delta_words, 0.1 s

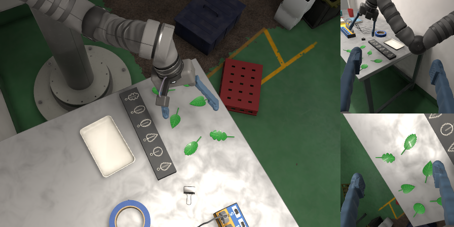R 90 870 382, 37 90 -23, -93 37 -3, 124. L 18 726 892, -29 19 -94, -95 8 31, 124. Camera 1029, 4 92 39, 100 -4 0

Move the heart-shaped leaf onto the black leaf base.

R right 25 down 27 away 38 tipnear 9 ccw 4 tipleft 8 L right 0
